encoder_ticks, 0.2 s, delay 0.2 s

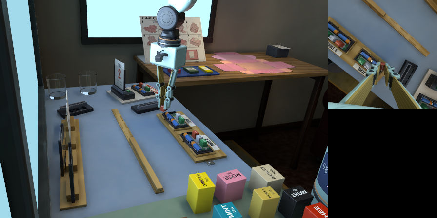R joints 27 40 109 0 31 -78, 687 -331 945, 0 0 -100, 78 -63 0, 15. Torso joints 163. Base. Camera 771 753 1402, -7 -91 -41, -100 5 7
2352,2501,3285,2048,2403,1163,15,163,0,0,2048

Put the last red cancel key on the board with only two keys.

2367,2490,3323,2050,2381,745,13,163,0,0,2048
